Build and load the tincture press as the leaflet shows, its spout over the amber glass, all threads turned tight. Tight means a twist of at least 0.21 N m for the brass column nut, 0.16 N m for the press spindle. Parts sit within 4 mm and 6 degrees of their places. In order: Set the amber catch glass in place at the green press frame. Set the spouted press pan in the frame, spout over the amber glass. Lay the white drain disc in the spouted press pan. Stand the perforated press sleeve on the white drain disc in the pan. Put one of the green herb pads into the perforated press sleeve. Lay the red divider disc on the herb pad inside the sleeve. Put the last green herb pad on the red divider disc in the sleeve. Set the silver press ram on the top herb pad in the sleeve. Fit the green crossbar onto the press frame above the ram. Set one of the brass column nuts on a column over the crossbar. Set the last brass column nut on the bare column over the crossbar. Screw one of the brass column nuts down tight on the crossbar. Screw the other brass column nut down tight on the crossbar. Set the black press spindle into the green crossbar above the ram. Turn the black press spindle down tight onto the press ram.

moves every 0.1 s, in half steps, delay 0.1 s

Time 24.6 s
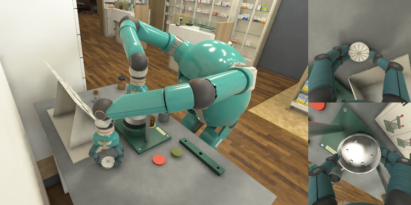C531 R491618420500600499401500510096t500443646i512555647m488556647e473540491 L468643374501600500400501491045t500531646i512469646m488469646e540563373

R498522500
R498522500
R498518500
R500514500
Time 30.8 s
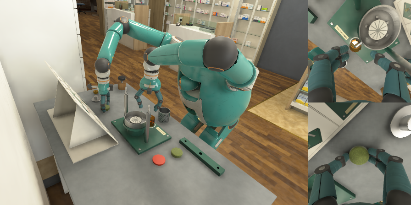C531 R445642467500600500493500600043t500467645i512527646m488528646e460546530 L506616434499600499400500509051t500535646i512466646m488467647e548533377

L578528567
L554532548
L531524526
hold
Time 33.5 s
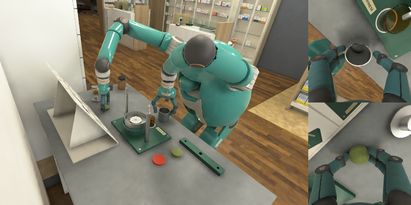C531 R445642467500600500493500600043t500467645i512527646m488528646e460546530 L524633450500600501400500508063t500541646i512460646m488460647e537536387

L500502500t500495500i500505500m500505500
Lt500495500i500505500m500505500
Lt500499500i500500501m500501500
Lt500494499i500504500m500504500
Lt500487497i500509498m500509498
Lt500482496i500514498m500513498
Li500513497
L500496500t500482496i500514498m500514498
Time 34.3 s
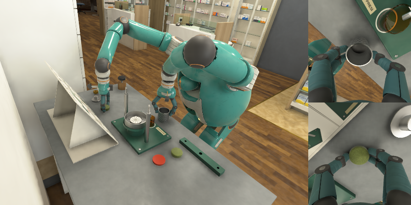C531 R445642467500600500493500600043t500467645i512527646m488528646e460546530 L524633450500600501400500508052t500535645i512465647m488466646e537536387

L500476500
L496452497
L486422486
L471398474
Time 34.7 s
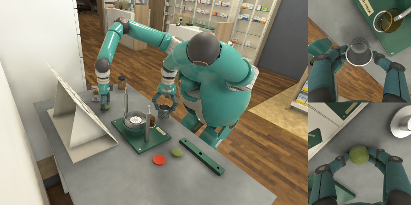C531 R445642467500600500493500600043t500467645i512527646m488528646e460546530 L524626450500600500400500508052t500535645i512465647m488466647e539533386

L451396457
L435410443e544482472
L421430431e529494478
L409450423e512508483
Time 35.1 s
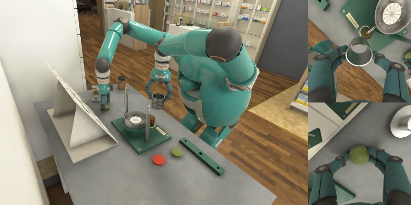C531 R445642467500600500493500600043t500467645i512527646m488528646e460546530 L512606440500600501400500508052t500535645i512465647m488466647e550527379

L408478419e496522487
L412502422498498500500e485528492
L435524443e482528496
L462536469e484524498
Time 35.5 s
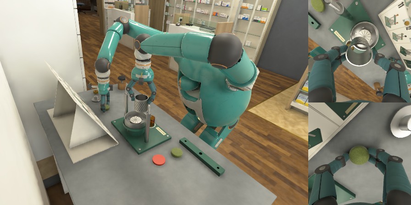C531 R445642467500600500493500600043t500467645i512527646m488528646e460546530 L493603423500600500400500507052t500535645i512466647m488466647e551531376

L483526488
hold
hold
hold
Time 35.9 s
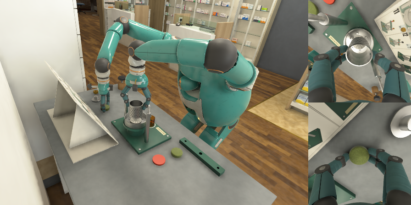C531 R445642467500600500493500600043t500467645i512527646m488528646e460546530 L490607420500600500400500507052t500535645i512466647m488466647e548534376

L502520500
L502538500
L502538500
L502522500
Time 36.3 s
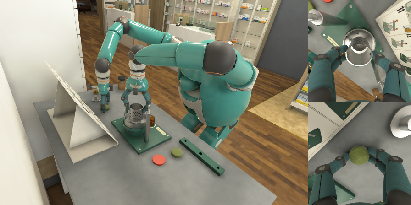C531 R445642467500600500493500600043t500467645i512527646m488528646e460546530 L490612421500600500400500507052t500535645i512466647m488466647e548536375

L502510500
L500506502
L500506502
L500506500
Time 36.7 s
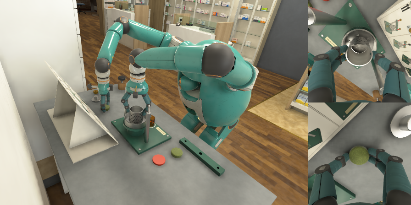C531 R445642467500600500493500600043t500467645i512527646m488528646e460546530 L490615421500600500400500507052t500535645i512466647m488466647e547538375

L500506500
L500506500
L500504500
hold
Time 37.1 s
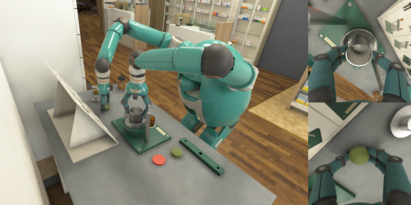C531 R445642467500600500493500600043t500467645i512527646m488528646e460546530 L490616421500600500400500507052t500535645i512466647m488466647e546538375

hold
R500480500 Lt500491499i500507499m500507499
R500454500 L500498500t500501500i500501500m500501500
R502420498t500505499 L500496500t500502500i500498500m500498500
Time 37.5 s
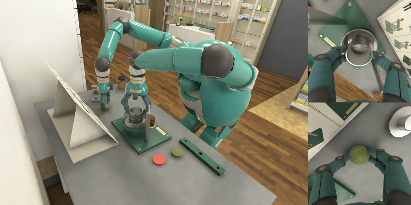C531 R445639467500600500493500600043t500467645i512527646m488528646e460546531 L490616421500600500400500507053t500535645i512465647m488466647e546539375

R508398499 L500490500t500502500i500497500m500497500
R521386497500502500500 L500472500t500503500i500496500m500496500
R535386493e524448515 L510454501t500505500i500495500m500495500
R554394487e527446508 L548452500500498500500
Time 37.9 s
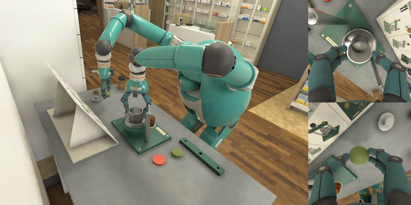C531 R448618466500600499494501600043t500467645i512527646m488528646e463538536 L490612421500600500400500507059t500539646i512462647m488463647e547537375

R575408484 L591460496500496500500
R597434481 L618478490500494500500t500501500e586472457
R612460475502502500500 L626492481500494500500e597480454
R617482469 L619502455500494498500e610498448
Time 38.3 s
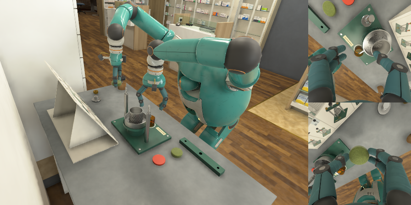C531 R465600462499600500494500600043t500467645i512527646m488527646e469527537 L510605419499600500400499504066t500542646i512459647m488460647e560531369

R616494463500502498500e506488454 L607504428500492498500e624516446
R610500446e507492434 L585514407500492498500e628532451
R594502428e516486411 L563524404500494498500e614540463
R561500405e522490396 L538538430
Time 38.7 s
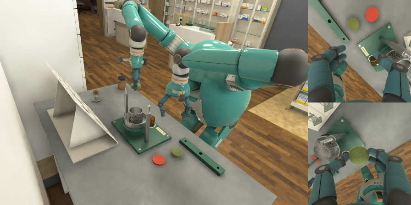C531 R489599453499600500495500600043t500467645i512527646m488527646e472522526 L531607404499600500400499498066t500542646i512459647m488459647e586534358

R527500389500502498500e523506390 L519546462500498500500
R497506385e520522396 L504532486
R484512393e518530408 L500512498
R485520419
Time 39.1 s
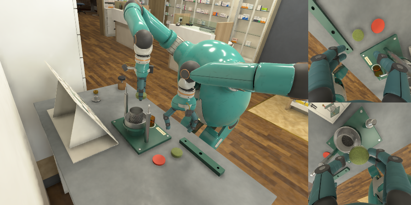C531 R494600430500600501496499600043t500467645i512527646m488527646e477523503 L535614396499600501400499497066t500542646i512459647m488459647e596540355

R489528450498500502500
R493520477
hold
hold
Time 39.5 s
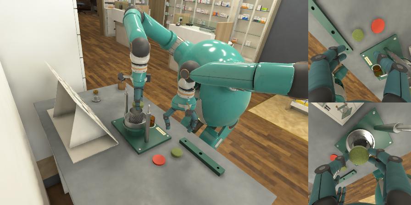C531 R492604420500600500496500600043t500467645i512527646m488527646e479528492 L535614396499600500400499497066t500542646i512459647m488459647e595539355

hold
hold
R493516505
R487532510
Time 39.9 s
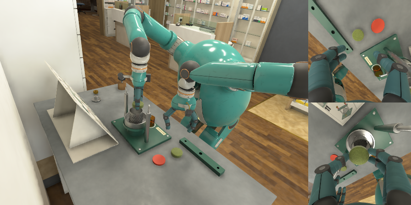C531 R492604420500600500496500600043t500467645i512527646m488527646e479528492 L535614396499600500400499497066t500542646i512459647m488459647e595539355

R489530509
R497518504
R500510500
R500508498
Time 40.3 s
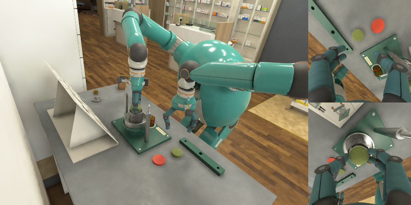C531 R490610422500600500496500600043t500467645i512527646m488527646e477531493 L535614396499600500400499497066t500542646i512459647m488459647e595539355

hold
R500502500
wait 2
R500500500t500502500i500498500m500498500 L489512490500504500500t500498500i500501500m500501500
R500498500t500501500i500501500m500501500 L477526479500510500500t500494500i500504500m500504500
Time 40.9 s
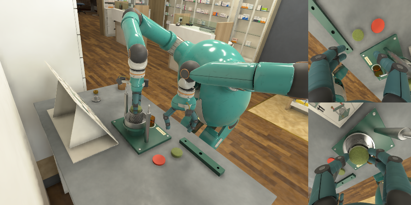C531 R490610421500600500496500600043t500467645i512527646m488527646e477531492 L535614396499600500400499497066t500542646i512459647m488459647e595539355

R500496500t500499500i500502500m500502500 L462544467500518500500t500499500i500501500m500501500
R500492502t500497500i500503500m500503500 L450556455500524500500t500495499i500504499m500504499
R503478510500502500500t500496500i500504500m500504500 L444562450498528500500t500501500i500501500m500501500
R504466529t500495500i500507500m500507500 L446562450498530500500
